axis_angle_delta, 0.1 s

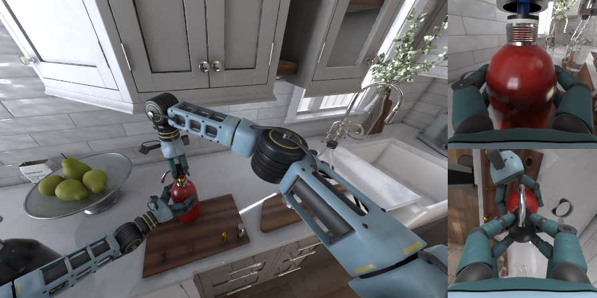R 545 34 295, 0 0 -100, 97 23 0, 22, tips 19 -19 130, 19 19 131, -19 18 130, -19 -18 131. L 546 31 163, 57 -82 0, -82 -57 0, 88, tips 18 51 131, 19 -54 132, -19 -57 132, -19 54 132. Base. Camera 139 -22 663, 77 -21 -60, -26 -97 0

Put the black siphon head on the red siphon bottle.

right position: 0.0 0.0 0.1; rotation: -0.55 0.79 -0.27 0.1; gripper: 0.7; thumb: -0.1 2.2 -1.1; index: 0.0 -3.7 -2.2; middle: 0.0 -3.5 -2.1; ring: 0.0 3.6 -2.2
left position: 0.0 0.0 0.0; rotation: 0.09 -0.99 -0.11 0.2; gripper: 7.4; thumb: 0.0 -2.9 -0.1; index: 0.1 4.7 -0.5; middle: 0.1 4.4 -0.2; ring: 0.1 -4.4 -0.3
base: 0.0 0.0 0.0
